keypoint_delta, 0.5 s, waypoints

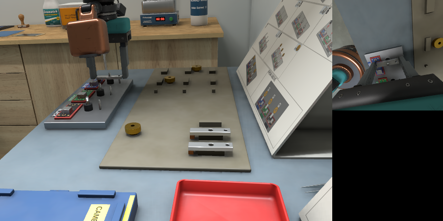R -142 191 699, 0 100 0, 100 0 -9, 65. Camera 230, -2 38 92, 100 5 0

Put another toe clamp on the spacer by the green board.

R528475459497500501506500500
